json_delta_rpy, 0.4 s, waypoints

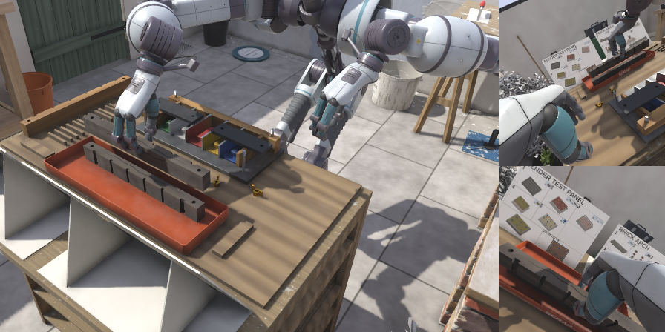R 969 -2 962, -1 0 -100, 100 1 -1, 22, tips 22 37 153, 30 79 154, 5 80 154. L 667 345 999, 2 -14 -99, -100 7 -3, 49, tips 21 -23 153, 30 -93 154, 6 -92 155. Base. Camera 1564 713 1571, -67 -44 -60, -58 81 4

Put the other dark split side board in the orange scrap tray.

{"right": {"position": {"x": 84.9, "y": 1.4, "z": -19.0}, "rotation": {"roll": 0.1, "pitch": -0.9, "yaw": -0.1}, "grip": 0.06, "thumb": {"thumb_x": 2.9, "thumb_y": 27.7, "thumb_z": -10.0}, "index": {"index_x": -0.6, "index_y": -19.9, "index_z": -7.0}, "middle": {"middle_x": 0.5, "middle_y": -9.8, "middle_z": -3.9}}, "left": {"position": {"x": -41.7, "y": 41.4, "z": 10.9}, "rotation": {"roll": 7.7, "pitch": 1.3, "yaw": 4.5}, "thumb": {"thumb_x": 0.1, "thumb_y": -0.1, "thumb_z": 0.0}, "index": {"index_x": 0.6, "index_y": -0.8, "index_z": 0.3}}}
